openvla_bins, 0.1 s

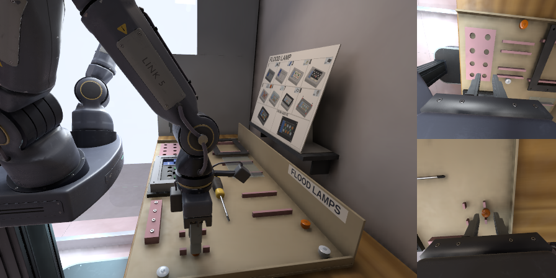R -28 200 421, -2 95 30, 16 30 -94, 32. L -149 -41 943, -2 95 30, 99 -3 15, 26. Base. Camera 365, 2 -95 -30

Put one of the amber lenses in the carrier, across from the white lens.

128 129 128 128 128 128 74 128 128 128 128 128 128 61 128 128 128
